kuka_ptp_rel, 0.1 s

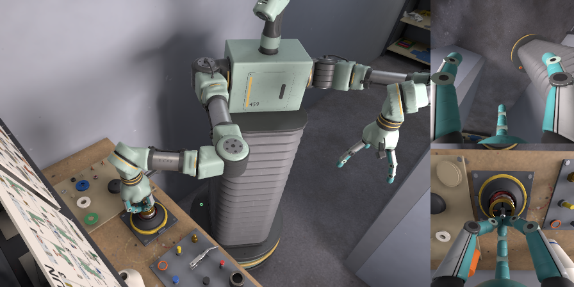R joints 85 -10 89 109 55 114 35, 389 -451 90, -4 4 -100, 99 15 -3, 0, tips 0 -8 146, 8 5 147, -6 3 146. L joints 109 51 -86 119 -115 126 -65, 404 240 262, 0 0 -100, 0 -100 0, 142, tips 0 82 147, 71 -41 147, -71 -41 147. Torso joints 386. Base. Camera 974 -329 929, -71 13 -69, 12 99 5

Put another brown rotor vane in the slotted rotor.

R: PTP_REL {A1 -0.09, A2 -0.09, A3 -0.07, A4 0.25, A5 0.25, A6 -0.11, A7 -0.06}
R: SET_thumb({thumb_x 0.0, thumb_y -2.0, thumb_z 1.0})
R: SET_index({index_x 2.5, index_y 2.0, index_z 1.5})
R: SET_middle({middle_x -1.5, middle_y 0.8, middle_z 0.9})
